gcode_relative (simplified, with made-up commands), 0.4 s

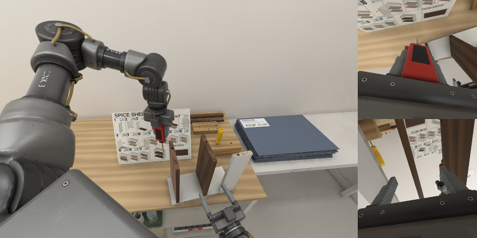R 399 67 166, 59 81 0, -81 59 1, 90. L 451 350 296, 1 0 -100, 25 -97 0, 42. Base. Head 33 42. Camera 115 46 773, 63 40 -67, 54 -84 0

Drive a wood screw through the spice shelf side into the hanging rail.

T1 G91 G1 X0.1 Y-1.4 Z-0.2
T2 G91 G1 X0.7 Y-1.3 Z0.3 A0.0 B0.0 C0.0 S32.5
M100 (base) 0.6 0.0 -0.2
